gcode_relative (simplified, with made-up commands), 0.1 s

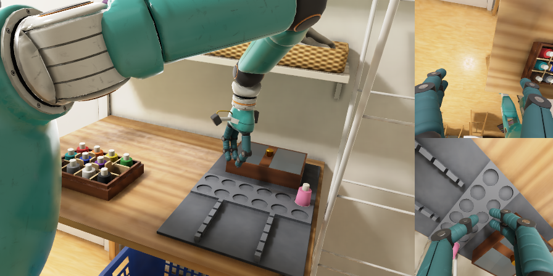R 496 -373 111, 3 3 -100, 76 64 4, 18, tips 0 -18 146, 12 17 146, -12 17 146. L 442 327 209, 0 0 -100, 0 -100 0, 126, tips 0 75 145, 12 -74 147, -12 -74 147. Base. Camera -318 -494 498, 90 22 -38, 27 -96 8

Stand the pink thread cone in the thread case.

T1 G91 G1 X1.3 Y-24.1 Z-0.2 A-0.2 B0.1 C0.0 S17.9
